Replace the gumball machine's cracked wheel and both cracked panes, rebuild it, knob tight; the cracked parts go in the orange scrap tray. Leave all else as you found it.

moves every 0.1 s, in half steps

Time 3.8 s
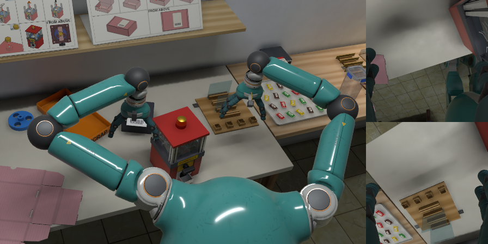C544 R587767545500600500400500503126t500425646i512574647m488574647e652720510 L493767509500600500600500497126t500575645i512426647m488426647e436724464

Rt500501500i500499500m500499500
Rt500509500i500491500m500491500 L500492500
Rt500512500i500488500m500488500 L500478500
Rt500511500i500489500m500489500 L500454500
Rt500508499i500490499m500490499 L500428500
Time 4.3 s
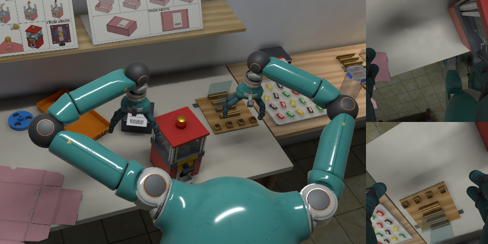C544 R587767545500600500400500503109t500436646i512562647m488562647e652720510 L493761509500600500600500497126t500575645i512426647m488426647e436723465

Rt500507500i500489500m500489500 L500412500
Rt500506500i500489500m500489500 L500408500
Rt500506500i500488500m500488500 L500424500
Rt500507500i500489500m500489500 L500450500
Rt500507500i500489500m500489500 L500474500
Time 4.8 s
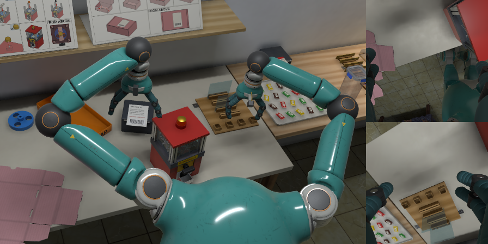C544 R587767545500600500400500503081t500447646i512545647m488545647e652720510 L493740509500600500600500497126t500575645i512426647m488426647e440718470

Rt500508500i500488500m500488500
Rt500509500i500488500m500488500
Rt500509500i500488500m500488500
Rt500509500i500495500m500495500
Rt500509500i500495500m500495500
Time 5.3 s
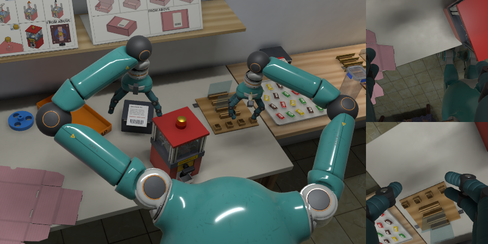C544 R587767545500600500400500503055t500459646i512531647m488531647e652720510 L493740509500600500600500497126t500575645i512426647m488426647e440717470

Rt500512500 L502500499
Rt500501500i500498500m500498500 L503502498498500497500
Rt500508498i500491498m500491498 L509506495496502493500
Rt500504500i500499500m500499500 L513508490493502492500
Rt500508499i500495499m500495499 L518510488491502489500
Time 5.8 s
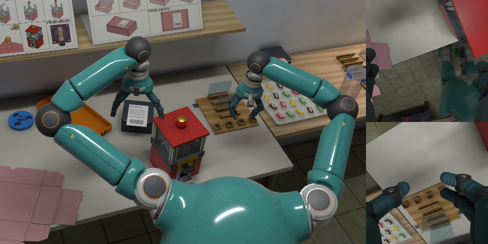C544 R587767545500600500400500503039t500469645i512526646m488526646e652720510 L496741508505600496600495496126t500575645i512426647m488426647e440718470

Rt500516497i500491498m500491498 L522510486489502485500
Rt500501500i500502500m500502500 L525512484486502483500
L532512480484500479500
L536510475482500476500
L538506474478500473500
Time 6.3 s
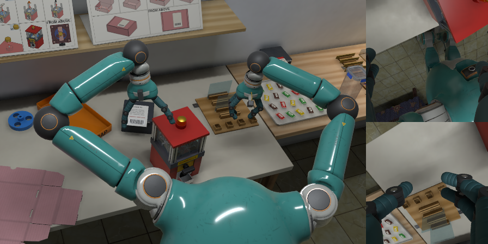C544 R587767545500600500400500503038t500472645i512527646m488527646e652720510 L505744502524595482597475497126t500575645i512426647m488426647e439720469

L542502472476498470500
L547498469474496466500
L549490468471494464500
L548482471468492463500
L549474473467488461500
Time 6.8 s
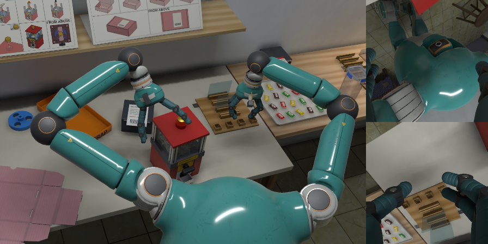C544 R587767545500600500400500503039t500471645i512527646m488527646e652720510 L518740493554575460584447513126t500575645i512426647m488426647e437722467

L549466477463486459500
L547456485461482458500
L542448497456478458500
L536442507453474457500
L530438520451472457500
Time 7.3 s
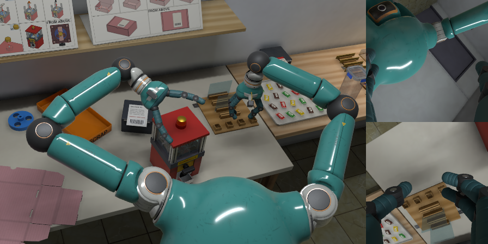C544 R587767545500600500400500503039t500471645i512527646m488527646e652720510 L531726492584528454552433553126t500575645i512426647m488426647e435725463

L522436536447468458500
L514436554444464460500
L502442570439462461500
L488454585437460462500
L477468598435458465500
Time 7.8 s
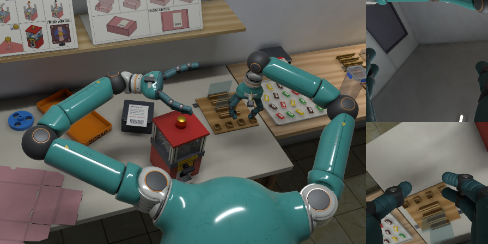C544 R587767545500600500400500503039t500471645i512527646m488527646e652720510 L533710508596480481510459591126t500575645i512426647m488426647e433728458

L464484607430456468500
L451506614426456470500
L440528618424456471500
L432554616421454473500
L426578610418454479500e499492473
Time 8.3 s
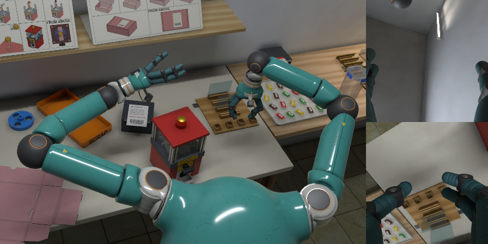C544 R587767545500600500400500503039t500471645i512527646m488527646e652720510 L516717544580466549464539585126t500575645i512426647m488426647e432729451

L422602598416454485500e501488477
L426612578419458490500
L442606553428466499500
L456590532438472507500
L464572518448478513500
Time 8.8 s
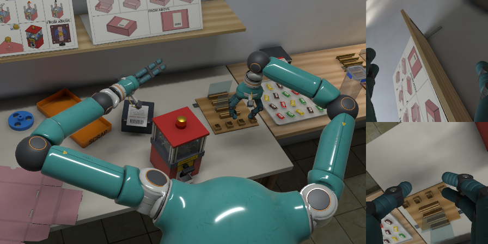C544 R587767545500600500400500503039t500471645i512527646m488527646e652720510 L499745561556511582445579527126t500575645i512426647m488426647e432727447

L470556508455484518500
L472542504462486521500
L474530498467488523500e499504507
L471524493468490525500e498508508
L470516487471492525500
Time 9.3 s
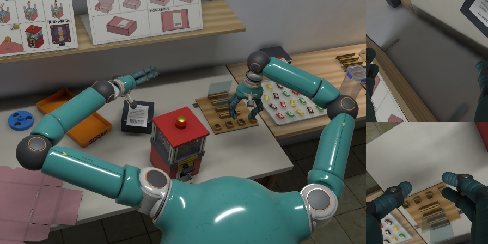C544 R587767545500600500400500503039t500471645i512527646m488527646e652720510 L491756560541548577428569495126t500575645i512426647m488426647e432727449

L468512484472490524500
L468508479474490524500
L469504476476490523500
L467500473475490521500
L466498468475490521500
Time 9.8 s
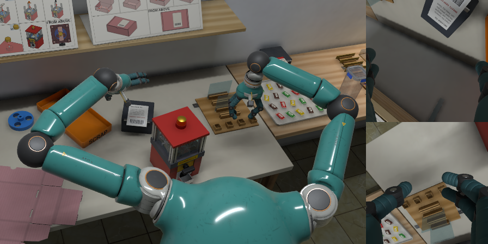C544 R587767545500600500400500503039t500471645i512527646m488527646e652720510 L482758553521572566417549473126t500575645i512426647m488426647e432727450

L467496466477492520500
L467492466477492517500
L469490465479490516500
L471490464479492516500
L471488464481492515500
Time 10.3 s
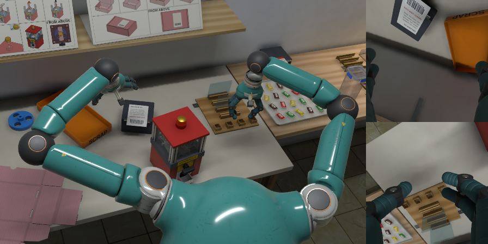C544 R587767545500600500400500503039t500471645i512527646m488527646e652720510 L474756544505585552413530460126t500575645i512426647m488426647e432726452

L473486464483492514500
L477486467483492511500
L478488469483494511500
L479486470485494511500
L482486471489494509500
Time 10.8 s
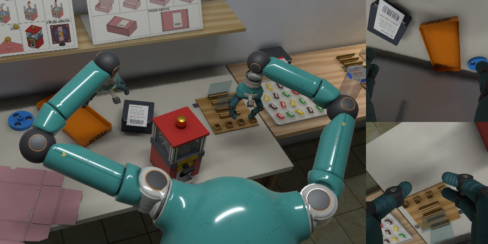C544 R587767545500600500400500503039t500471645i512527646m488527646e652720510 L466752534491592538414512450126t500575645i512426647m488426647e433726453

L484488475490496508500
L486490478490496508500
L490492483492496507500
L492492486494498506500
L493494488495500503500
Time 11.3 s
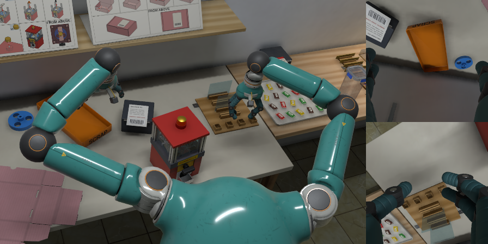C544 R587767545500600500400500503039t500471645i512527646m488527646e652720510 L463749529485594531415503448126t500575645i512426647m488426647e433725454

L495496491497498502500
hold
hold
R491496496500504500500t500501500i500499500m500499500 Lt500497500i500503500m500503500
R479492491500510500500t500503500i500498500m500498500 Lt500489500i500511500m500511500
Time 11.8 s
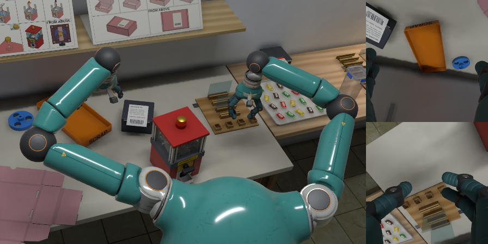C544 R586767545500600500400500504039t500471645i512527646m488527646e651720510 L462749528484594530415502447126t500575646i512427647m488427647e433725454

R458482482500516500500t500501500i500499500m500499500 Lt500488500i500512500m500512500
R440474474500524500500t500505499i500497499m500497499 Lt500489500i500511500m500511500
R426470470500530500500t500499500i500500501m500500501 Lt500492500i500511500m500511500
R421468469500534500500t500499500e434470500 Lt500494500i500511500m500511500
R419468465500534500500i500501501m500501501e431466495 Lt500495500i500511500m500511500
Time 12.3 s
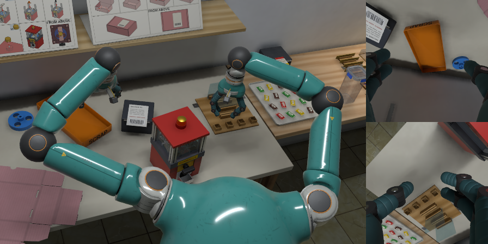C544 R568759537500600500405500531036t500473645i512526647m488526647e638714511 L462749528484594530415502447095t500558646i512446647m488446647e433725454

R419468465500534500500e429468492 Lt500494500i500511500m500511500
R419466465500534500500 Lt500493500i500511500m500511500
R420466467500534500500 Lt500492500i500511500m500511500
R420468467501534502500 Lt500492500i500511500m500511500
R420468467501532502500 Lt500491500i500512500m500512500
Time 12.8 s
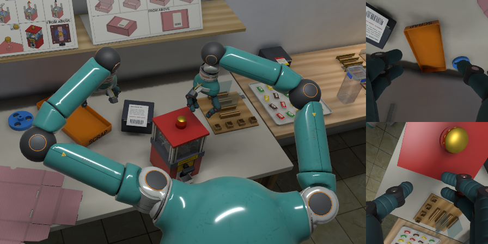C544 R545750528500600500420500560036t500473645i512526647m488526647e617706508 L462749528484594530415502447069t500548646i512462647m488462647e433725454

R425470468500530500500 Lt500491500i500512500m500512500
R434474472500528500500e433482471 Lt500491500i500505500m500505500
R453482481500520500500e453484473 Lt500491500i500505500m500505500
R473488488501512502500 Lt500489500
R488494495 Lt500497499i500505499m500505499
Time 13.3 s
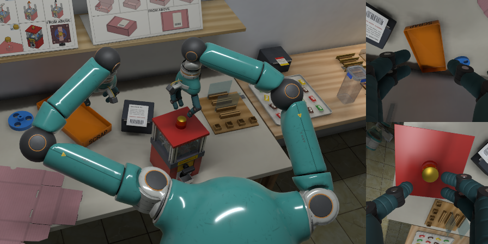C544 R532744522500600500432500574036t500473645i512526647m488526647e601702502 L462749528484594530415502447048t500536646i512470647m488470647e433725454

Lt500487497i500512497m500512497
Lt500498499i500501499m500501499
Lt500489498i500506499m500506499
R500502500500502500500 Lt500501501i500494501m500494501
R501508502500508500500
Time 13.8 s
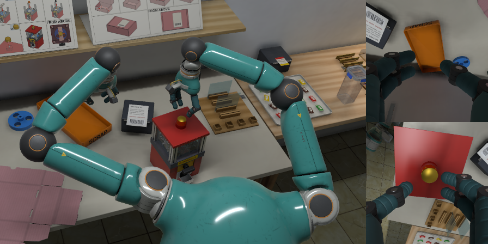C544 R532744522500600501434500575036t500473645i512526647m488526647e601702501 L462749528484594530415502447033t500527644i512476646m488476646e433725454

R499516503500516500500 Li500495501m500495501
R500524504500526500500
R500528504500532500500
R500530504500534500500
R499530503500534500500
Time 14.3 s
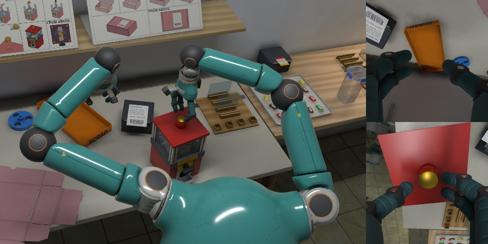C544 R532752523500600500456500590036t500473645i512526647m488526647e602704503 L462749528484594530415502447040t500529645i512472646m488472646e433725454

R498530501500534500500
R500528500500532500500
R500522500500524500500e503500501
R500516500498518501500e502498499
R500508500500510500500
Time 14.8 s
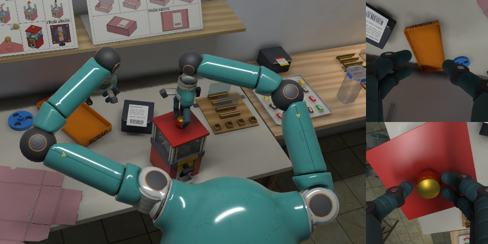C544 R531758523500600500478500598036t500473645i512526647m488526647e603705504 L462749528484594530415502447040t500529645i512472646m488472646e433725454

hold
R500500500500500500500
hold
Ri500499500m500499500
R500500500500502500500t500501501
R500500500500510500500
R500500500500528500500
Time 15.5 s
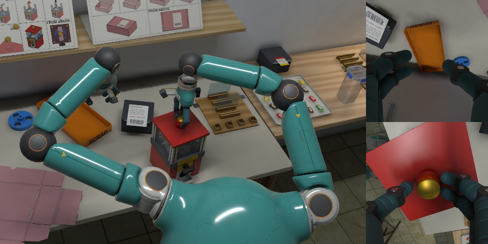C544 R531758523500600500480500598036t500473645i512526647m488526647e603705504 L462749528484594530415502447040t500529645i512472646m488472646e433726454

R501500502500546500500
R501502502500564500500
R498502501500578500500e499498498
R498500501500584500500
R500500500500584500500e499504503
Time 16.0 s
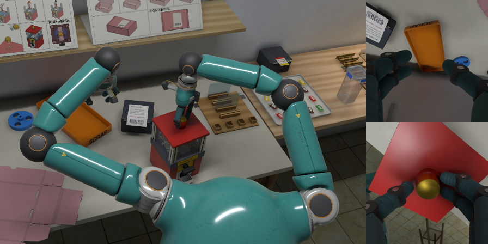C544 R531758524500600500543500590035t500474646i512525647m488525647e602704503 L462749528484594530415502447040t500529645i512472646m488472646e433725454

R500500500500584500500
R500502500500586500500
R498500501500586500500
R500500500500584500500
R500500500502578499500
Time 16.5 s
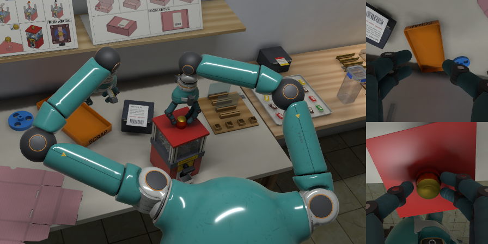C544 R531758524500600500595500532035t500474646i512525647m488525647e602702502 L462749528484594530415502447040t500529645i512472646m488472646e433726454

R500500500500564500500e495484487
R500500500500538500500
hold
R500500500500502500500
hold
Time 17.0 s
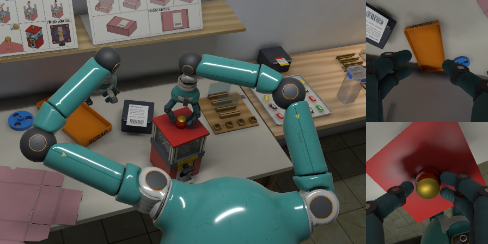C544 R531758524500600500600500501035t500474646i512525647m488525647e602700500 L462749528484594530415502447040t500529645i512472646m488472646e433726454

Rt500505500i500495500m500495500
Rt500506500i500494500m500494500
Rt500506500
Rt500506500i500494500m500494500
Rt500501500i500499500m500494500
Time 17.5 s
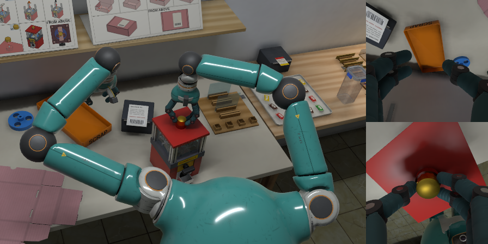C544 R531758524500600500600500501023t500479646i512520647m488519647e602700500 L462749528484594530415502447040t500529645i512472646m488472646e433726454

Rt500501499m500494499
Rt500509497i500493498m500495498
Rt500522491i500484494m500486494
Rt500526488i500480492m500483492
hold
Rm500482493
Rt500524489i500480493
Rt500525488i500480492m500481492
hold
Rt500526488i500479492m500480492
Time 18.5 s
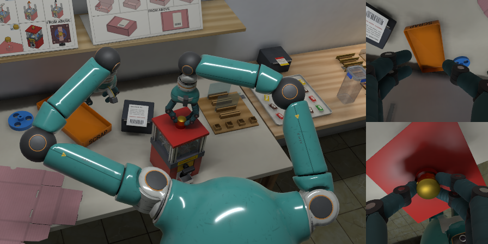C544 R531758524500600500600500501020t500481645i512519647m488517646e601700500 L462749528484594530415502447040t500529645i512472646m488472646e433726454

Rt500527487
Ri500478491m500479491
Rt500528486
Ri500477491m500478491
R501496502t500529485i500477490m500478490
Ri500476490m500477490
hold
Rt500532483i500474489m500475489
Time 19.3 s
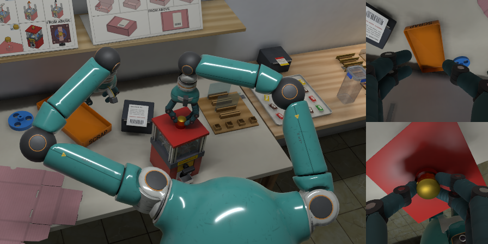C544 R531758524500600500600500501019t500481645i512519647m488517646e601700500 L462749528484594530415502447040t500529645i512472646m488472646e433726454

R500496500500494500500
R500496500500484500500i500475489
R500496500501468502500
R501496502501448502500
R501496502499428503500
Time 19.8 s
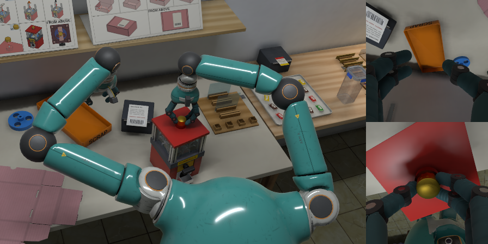C544 R531758523501600500597499525019t500481645i512519647m488517646e602702501 L462749528484594530415502447040t500529645i512472646m488472646e433726454

R501496502499410503500e507512512
R500496504501414502500i500472487m500477489
R497496506502438503500
R495496507500456504500t500530483i500470486m500482490
R495496507500462504500
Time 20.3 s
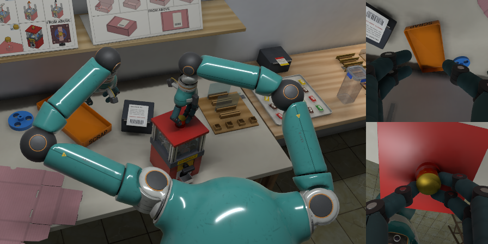C544 R532758523502600499564499577015t500484645i512521647m488511645e602705504 L462749528484594530415502447040t500529645i512472646m488472646e433726454

R494496506502464503500i500472488m500484492
R495496503502464503500
R497496502499464503500i500469486m500488494
R495496503499464503500e499502503
R493496504499464503500
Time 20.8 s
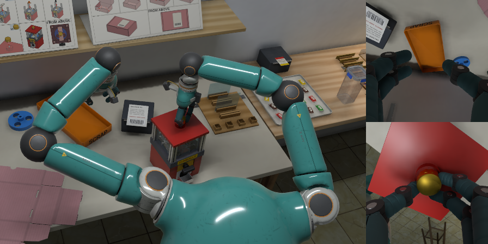C544 R532758523501600501536499593014t500484645i512521647m488509644e603706505 L462749528484594530415502447040t500529645i512472646m488472646e433725454

R494496501498464501500
R494496501498464501500
R491496500498466501500
R493494499498450501500
R493494499499422503500e497508504
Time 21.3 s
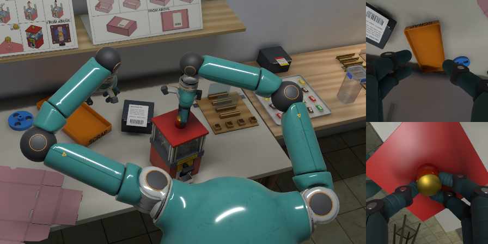C544 R533759524501600500500500600014t500484645i512521647m488509644e604709507 L462749528484594530415502447040t500529645i512472646m488472646e433725454

R493494499499402503500
R490494499498398501500m500489495
R492494498500396500500
R494494497500394500500e493510504
R493494495498394501500
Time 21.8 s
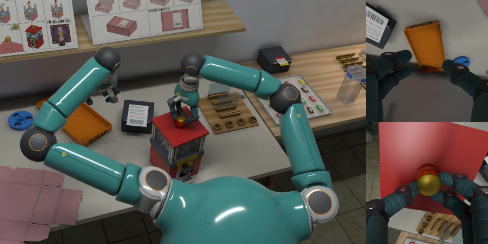C544 R533759525500600501426499567014t500484645i512521647m488509644e604713509 L462749528484594530415502447040t500529645i512472646m488472646e433725454

R493494492497396499500
R495494491499396498500i500468485
R496494489499394498500e494510501
R498494488499394498500e491506500
R500494488499394498500e494508501
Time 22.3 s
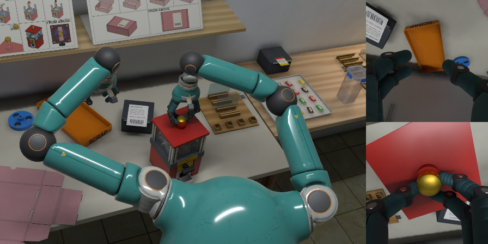C544 R532759525500600500403500477014t500484645i512521647m488509645e603717511 L462749528484594530415502447040t500529645i512472646m488472646e433725454

R501494490500394500500e493510504
R502494492500394500500e497506502
R503494494501396497500e495492496
R506494494501396497500e495490496
R507494496502396499500
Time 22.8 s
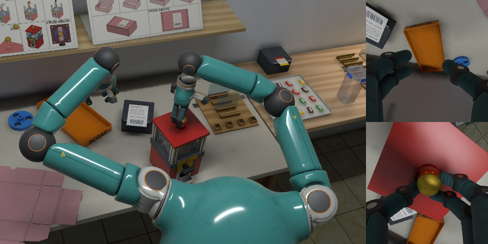C544 R530758524500600500473500404014t500484644i512522647m488510645e602719511 L462749528484594530415503447040t500529645i512472646m488472646e433725454

R508496498500396500500e503500501
R508496498502396499500e505490497
R510494497502396499500e502494499
R510494497502396499500i500467484m500490495e499504503
R509494500500396500500e502508503
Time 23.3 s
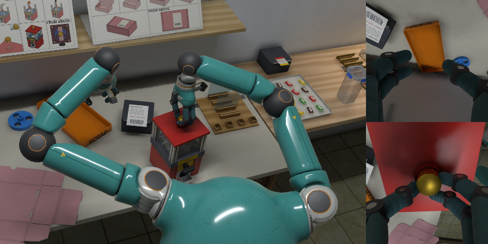C544 R530758524500600500557500418014t500484645i512521647m488509644e601719511 L462749528484594530415502447040t500529645i512472646m488472646e433726454

R510494501500404500500e502506503
R508494502503418501500e500506504
R505496504503444501500
R504496507500476500500
R504494507500494500500
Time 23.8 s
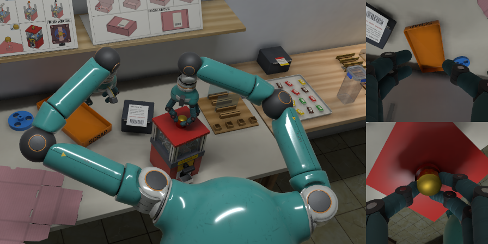C544 R531758523501600499597499475014t500484644i512521647m488510644e601721511 L462749528484594530415503447040t500529645i512472646m488472646e433725454

hold
hold
hold
Rt500528484m500491496
R501500502500500500500
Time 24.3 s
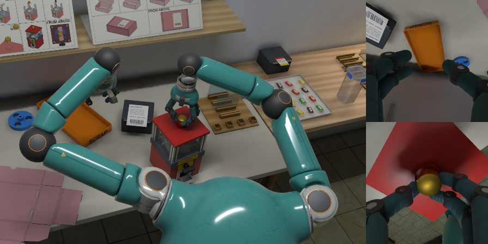C544 R531758523501600499597499476014t500484644i512521647m488510644e601721511 L462749528484594530415503447040t500529645i512472646m488472646e433725454

hold
hold
hold
R501500502500500500500
hold
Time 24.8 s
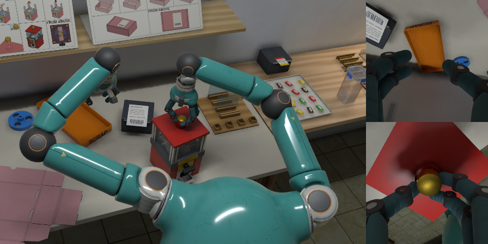C544 R530759523501600499597499476014t500484644i512521647m488510644e600722511 L462749528484594530415502447040t500529645i512472646m488472646e433725454

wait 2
R500500500500500500500
hold
Ri500466483m500492497
hold
Rt500527486i500470487
R504498503501502502500t500513494i500483494m500496498
R507494508500506504500t500499500i500500501m500500499
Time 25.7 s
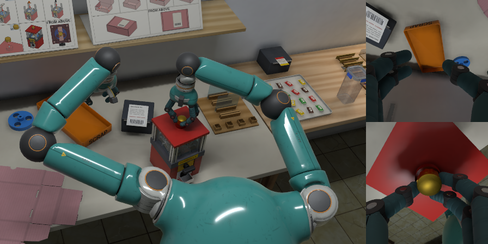C544 R530759523502600500597498476014t500484644i512521647m488510645e600721511 L462749528484594530415502447040t500529645i512472646m488472646e433725454

R509494511500520504500t500498500i500502500m500502500
R507494512501540502500t500498500i500503500m500503500
R506496510502566499500t500498500i500504500m500504500
R506496510502590499500t500495500i500506500m500511501e507486496
R508496510500604500500t500494500i500504500m500513501e507482496
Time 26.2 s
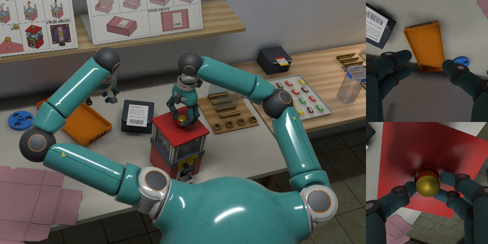C544 R531758524500600500575500434025t500478645i512526647m488516646e601720511 L462749528484594530415503447040t500529645i512472646m488472646e433725454

R506498506500608500500t500494500i500500499m500513501e507486496
R503500501499606498500t500497500m500509500e502486495
R499500498499606498500m500502500
R499500498500606500500m500498500
R500500500500606500500i500499500e504488495
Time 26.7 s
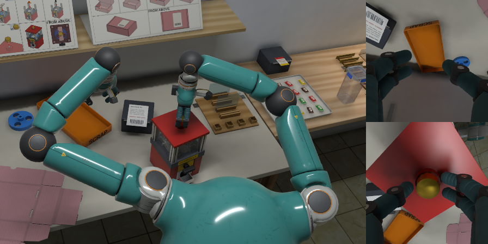C544 R532758525500600500484500401036t500473645i512526646m488527646e602717510 L462749528484594530415502447040t500529645i512472646m488472646e433725454

R502500499500606500500
R500500500500606500500e505482493
R500500500500606500500
R500498500500606500500
R502500499500606500500e502482492
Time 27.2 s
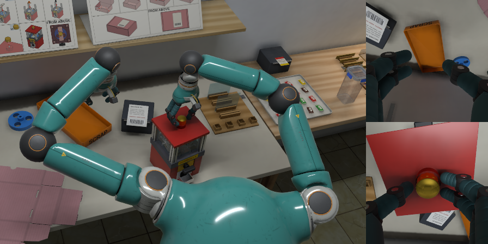C544 R532758524500600500408500460035t500473645i512525646m488525646e603713508 L462749528484594530415502447040t500529645i512472646m488472646e433725454

R502500499500608500500
R499500498500608500500e500478488
R499500498500606500500
R500500500500606500500
R500500500500606500500e498480488
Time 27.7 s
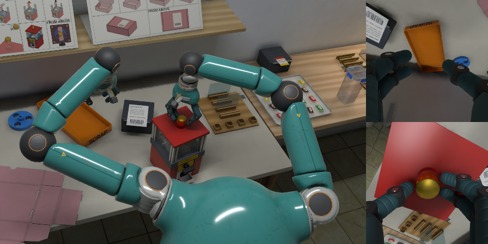C544 R532758524500600500417500556035t500473645i512525646m488525646e603708506 L462749528484594530415502447040t500529645i512472646m488472646e433725454

R499500498500606500500
R499500498500606500500e496478484
R500500500500606500500e498490492
R498498501500606500500
R498500501500606500500e499504503
